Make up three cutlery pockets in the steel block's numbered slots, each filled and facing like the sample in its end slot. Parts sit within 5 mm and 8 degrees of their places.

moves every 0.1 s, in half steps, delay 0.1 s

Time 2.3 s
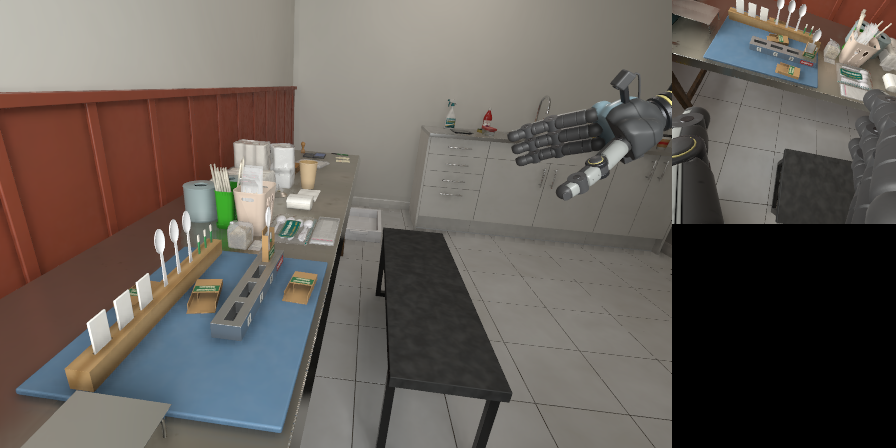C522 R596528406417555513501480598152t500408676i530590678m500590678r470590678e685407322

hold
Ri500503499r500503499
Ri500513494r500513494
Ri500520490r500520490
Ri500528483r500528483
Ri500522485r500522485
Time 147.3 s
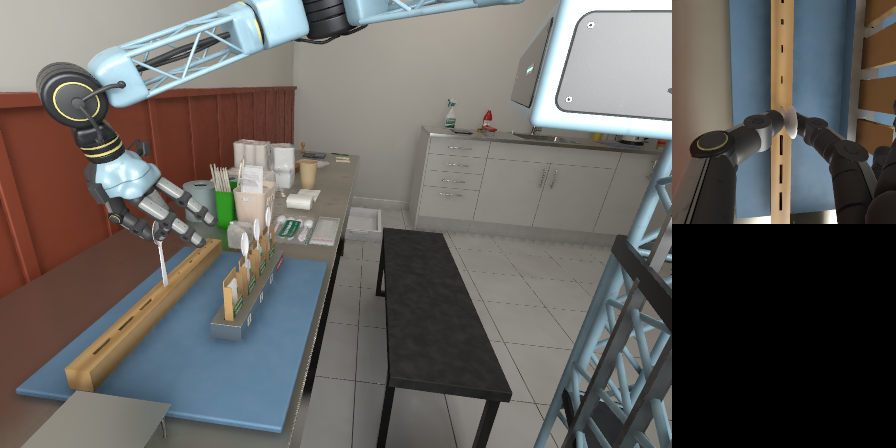C522 R414571413515593532598489485000t500488676i530612666m500511678r470612667e495462444

R541432482r500499501
R569430470e538454533
R590430460e544452535
R601434455e547456534
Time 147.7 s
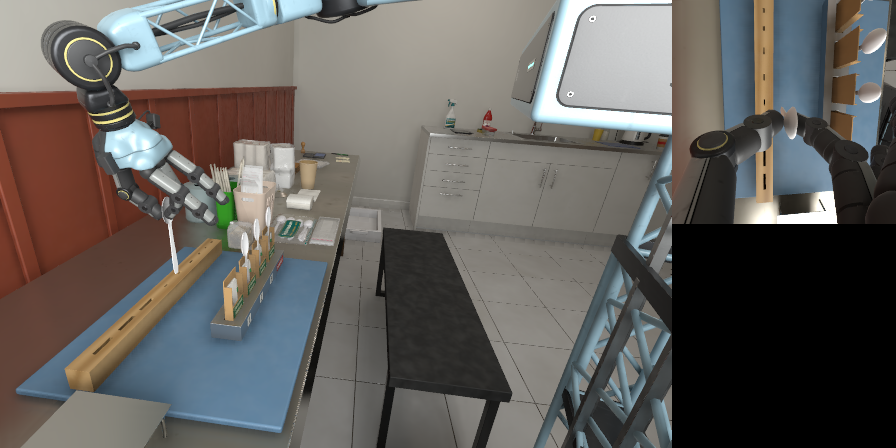C522 R426557408514593533598490486000t500488676i530611668m500511678r470611668e502451450

R608442453499500497500e548460533
R608446453t500503498m500496498r500501499
R607466454
R597484457e529484518
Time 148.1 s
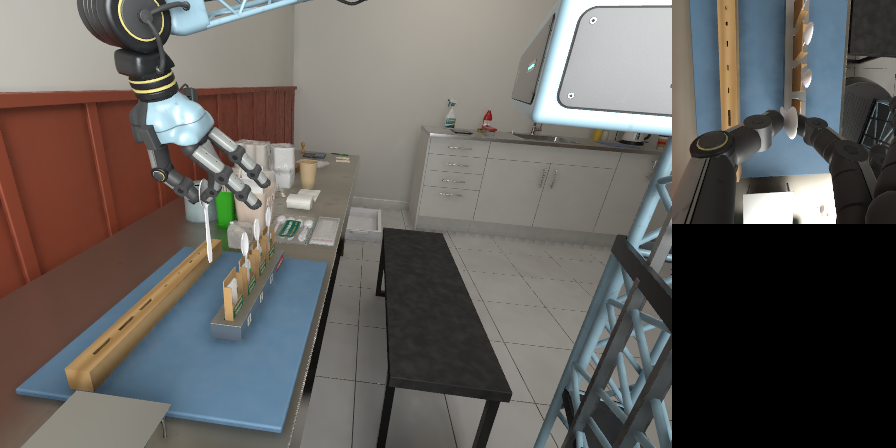C522 R448547398514593533599490486000t500488676i530611668m500511678r470611667e511442456

R568508469t500503499m500496499r500499500
R539524483
R515524493
hold
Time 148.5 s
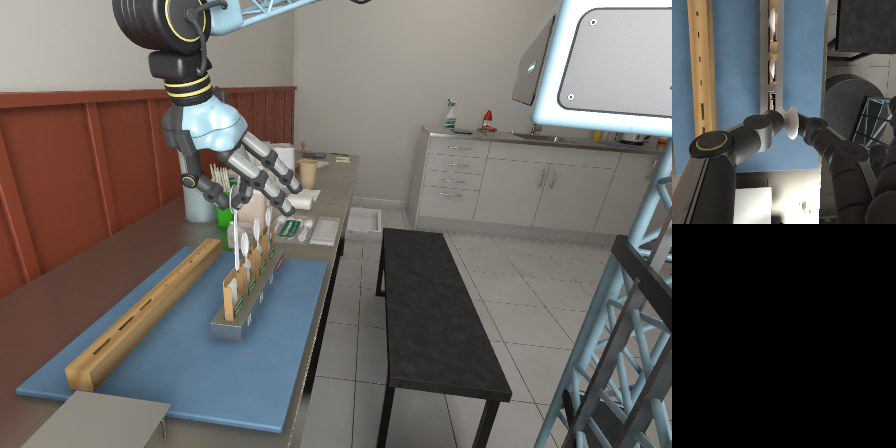C522 R458549394515593533598489486000t500488676i530611668m500511678r470610668e513444458

hold
R500500500498500499500
hold
hold
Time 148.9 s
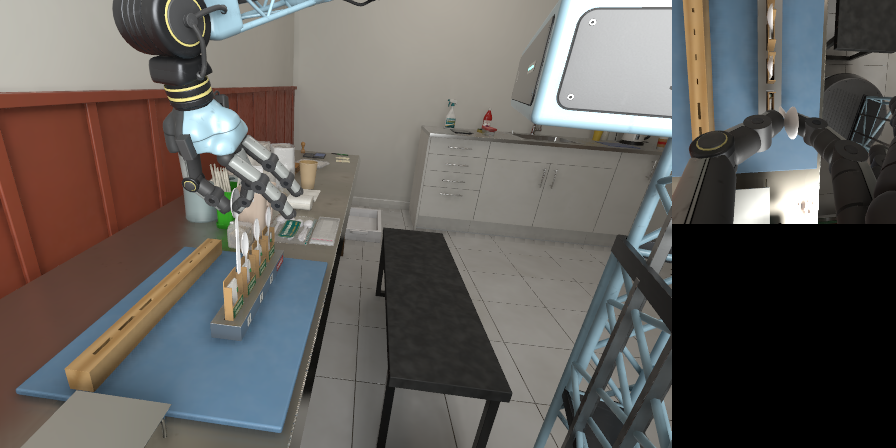C522 R458550394516593532598488486000t500488676i530611668m500511678r470610668e513444458

R501512498501490498500
R502526497499484497500
R501536498499486497500
R499534502e494526498
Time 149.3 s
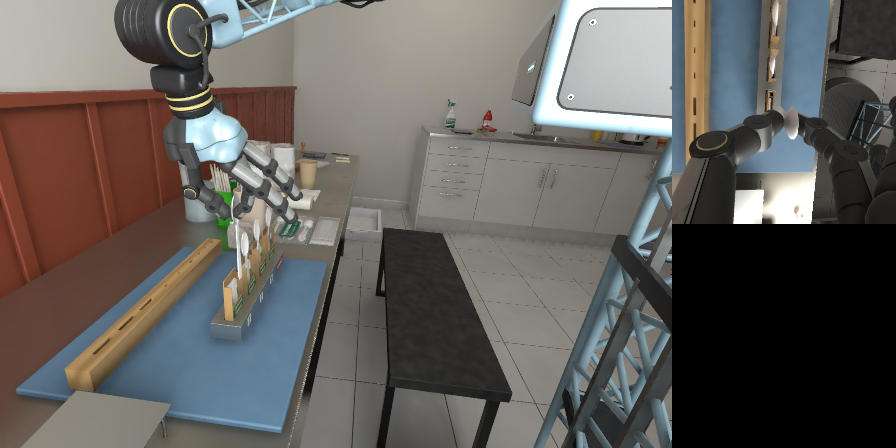C522 R458554394515593533599487494000t500488676i530611668m500511678r470610667e512446457

R492528502
R487522501
R484518501
R487516501
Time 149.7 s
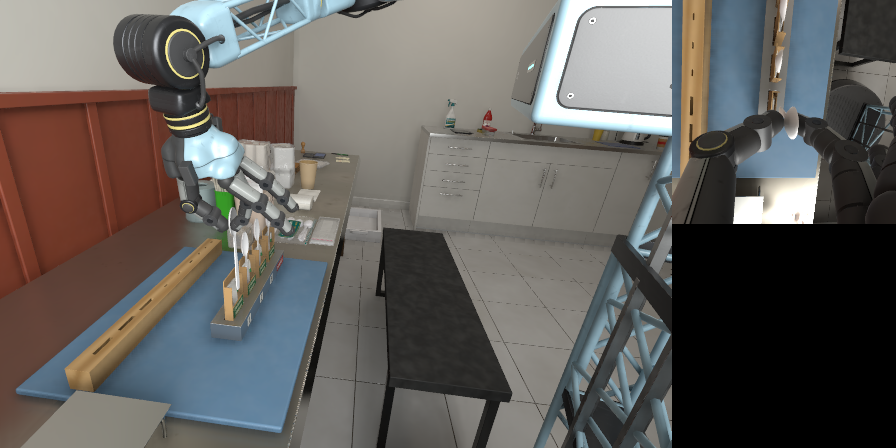C522 R456559394515593533599487494000t500488676i530611668m500511678r470610667e510450456

R490524500
R496532499
R498538499
R500540500
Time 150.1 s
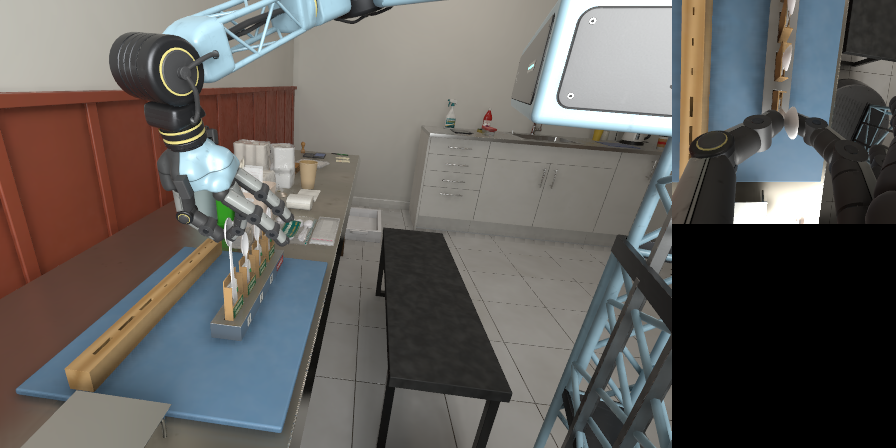C522 R454565394515593533599486494000t500488676i530611668m500511678r470610667e508453455

R500542500e496532499
R500544500
R501542498
R501536498
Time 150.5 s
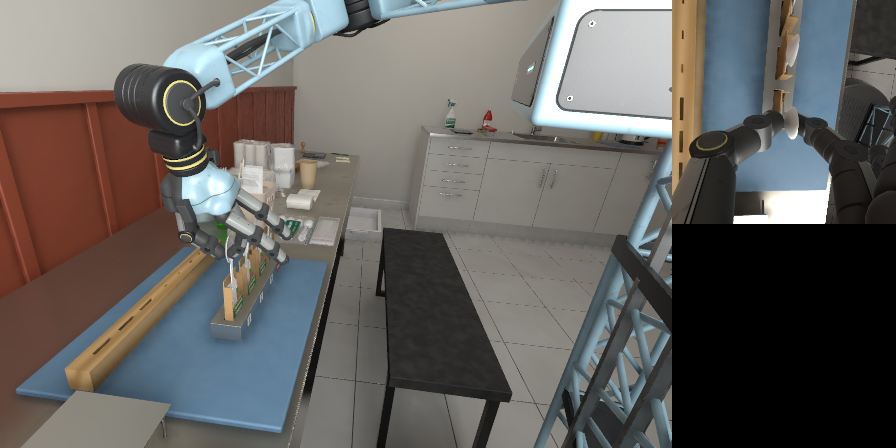C522 R454575394515593533599487494000t500488676i530611668m500511678r470610667e507459454

R501526498
R503514499
R503504499
hold
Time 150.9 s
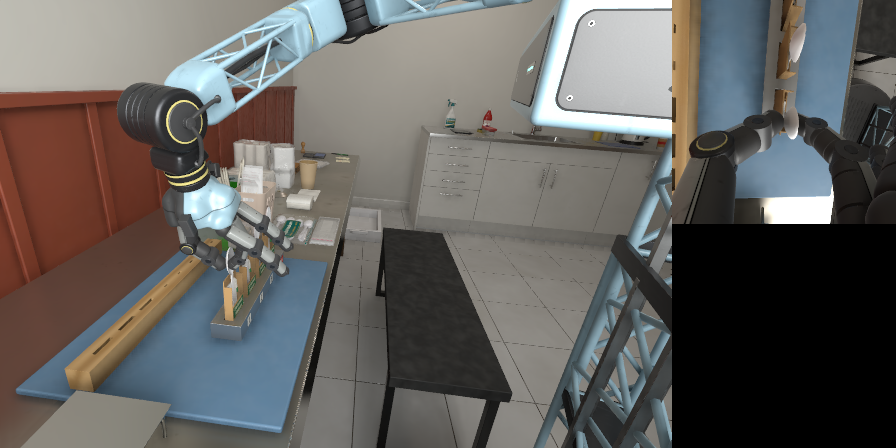C522 R455578394515593533599487494000t500488676i530611668m500511678r470610667e507462454

R500500500
hold
Rt500502499m500497499
R500498500t500501500m500499500
R500496500t500499500m500501500
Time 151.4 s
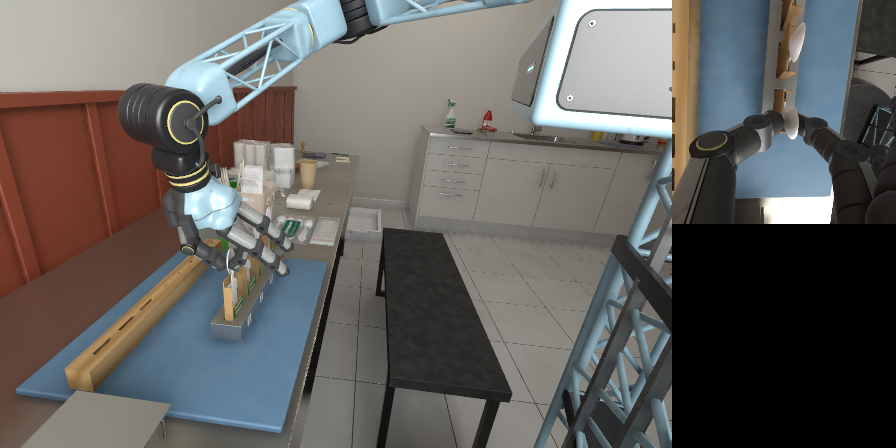C522 R455578394514593533599487494000t500488676i530611668m500511678r470610667e507461454

hold
Rt500499500m500501500
Rt500499500m500501500
Rt500497500m500503500
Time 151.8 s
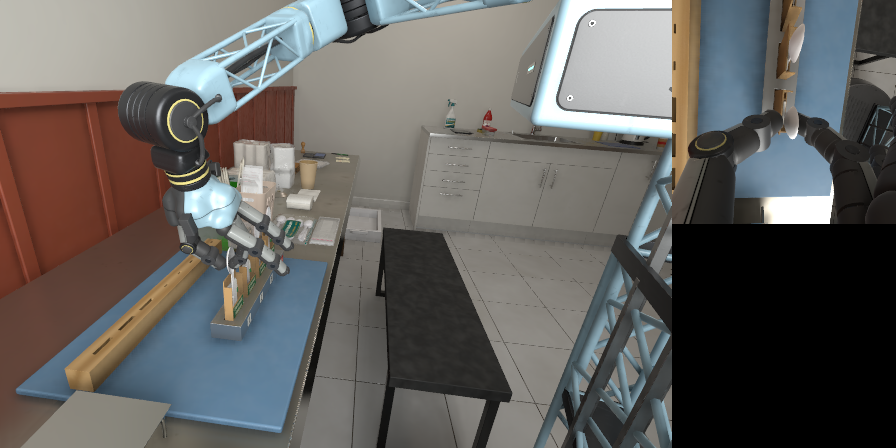C522 R455578394514593533599487494003t500486676i530611668m500513679r470610667e507461454

Rt500493500i500505497m500506500r500505497
R501496498t500490500i500509494m500509500r500509494
R503480499t500488500i500510492m500511500r500511492e505494503
R506460499t500488500i500508494m500512500r500508493
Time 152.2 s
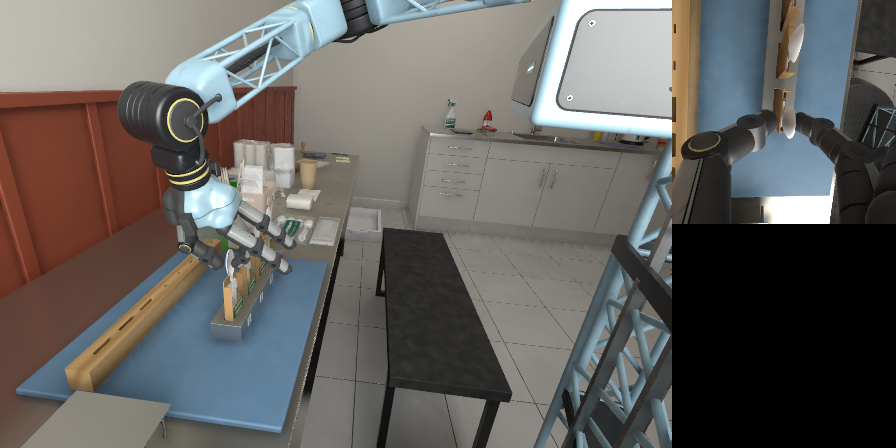C522 R455576394514593533599487494020t500478676i530618662m500521678r470618662e507461454

R504448501t500487500i500505495m500512500r500506495
R504446501t500487500i500504497m500512500
R516444499t500487500m500512500e516464511
R534444497t500490500e523470513
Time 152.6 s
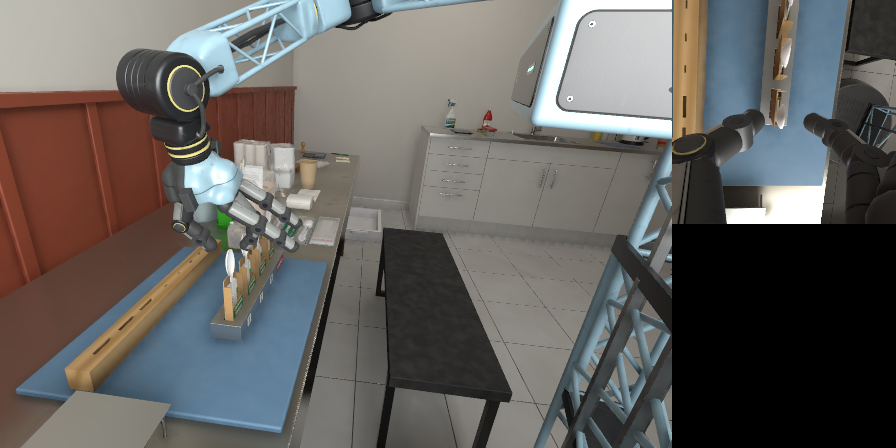C522 R457565394514593533599487494049t500463676i530625657m500535679r470624657e510453456

R561442493e536466522
R581444488
R591450487
R588466488499500497500e538476519
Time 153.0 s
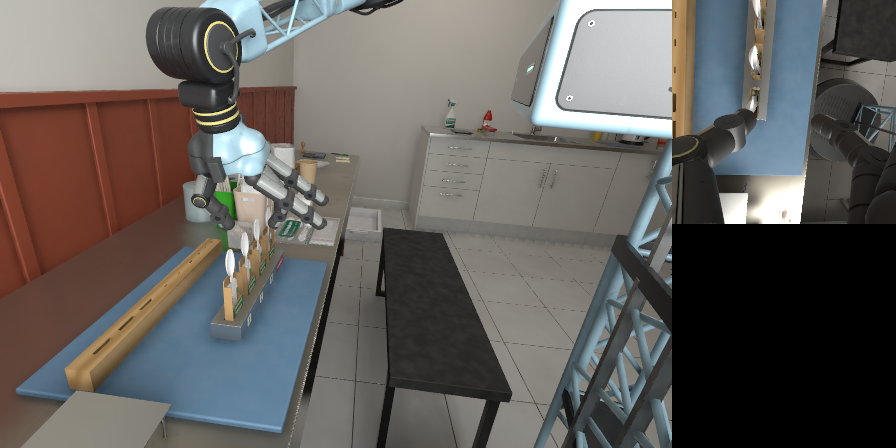C522 R472554392513593533599488494059t500458676i530625657m500540678r470624657e518445461

R567488490
R545504494
R521508498
hold
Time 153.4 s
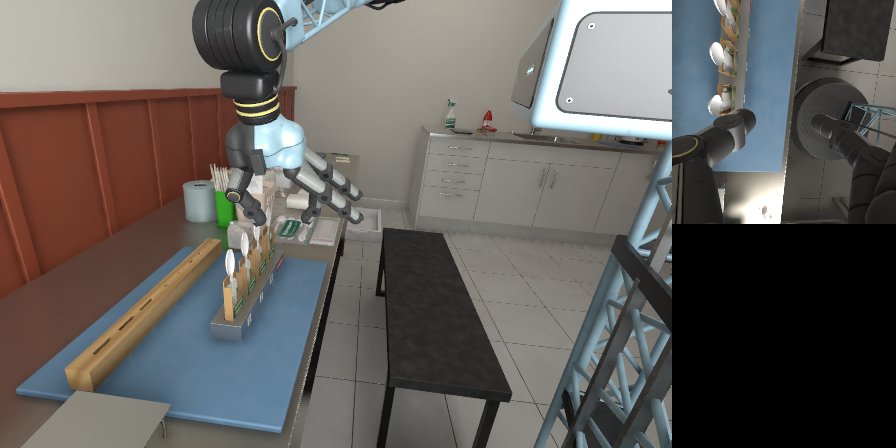C522 R482553391514593533599487495059t500458676i530625657m500540678r470624657e522444463

hold
hold
hold
hold
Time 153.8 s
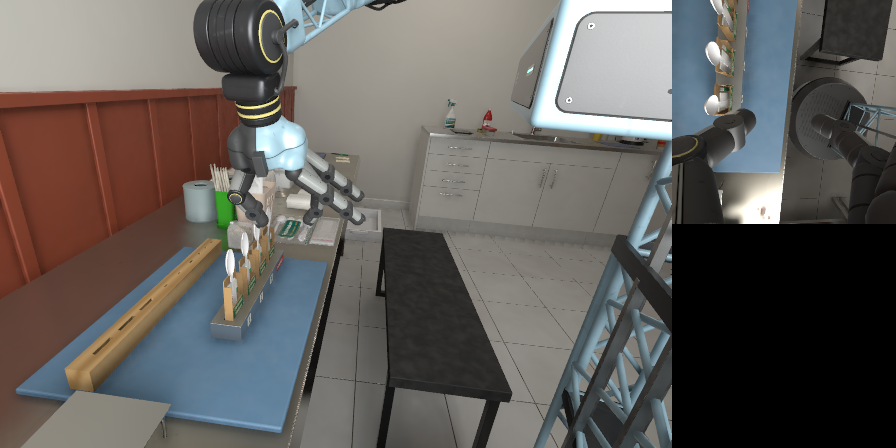C522 R482553391515593533599486494059t500457676i530625657m500540678r470624657e522444463

hold
hold
hold
hold
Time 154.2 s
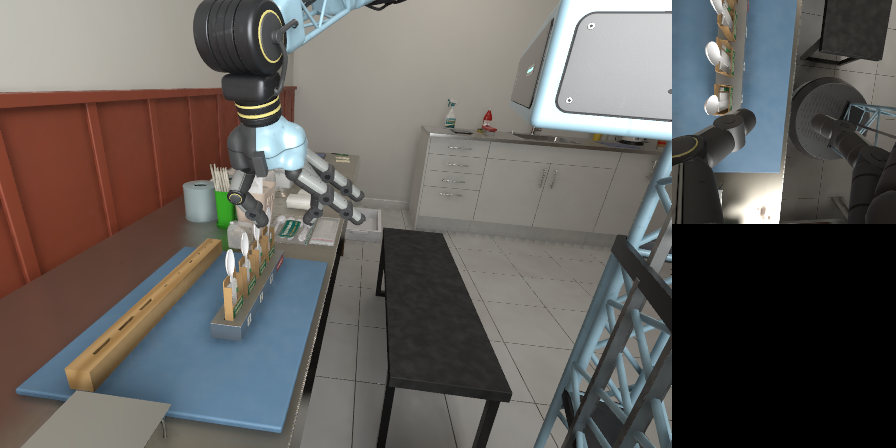C522 R482553391515593533599486494059t500457676i530625657m500540678r470624657e522444463

hold
hold
hold
hold
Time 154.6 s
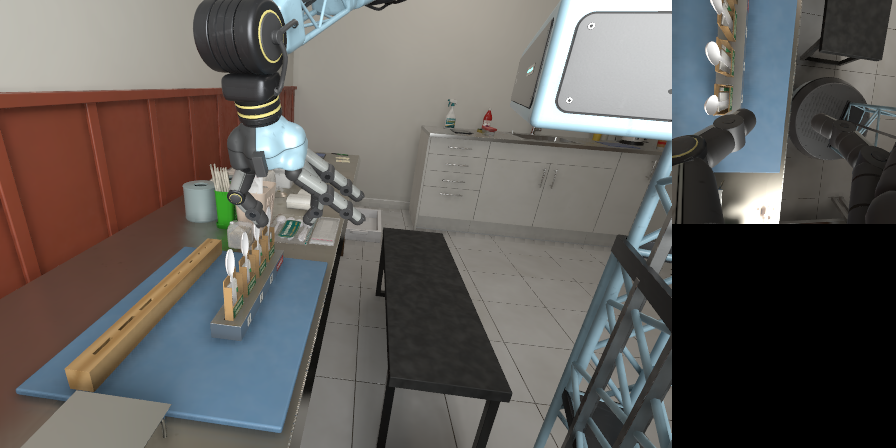C522 R482553391515593533599486494059t500457676i530625657m500540678r470624657e522444463

done
